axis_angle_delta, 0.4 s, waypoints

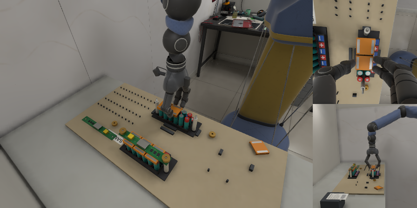R 728 -473 99, -2 1 -100, -99 13 2, 47, tips 0 -37 177, 15 32 178, -15 33 178. Base. Camera 1147 -312 529, -64 -37 -67, -46 88 -5

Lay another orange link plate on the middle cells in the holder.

position: 0.0 0.0 0.0; gripper: 5.9; thumb: 0.0 -0.6 0.0; index: 0.0 0.9 0.0; middle: 0.0 0.8 0.0
base: 0.0 0.0 0.0
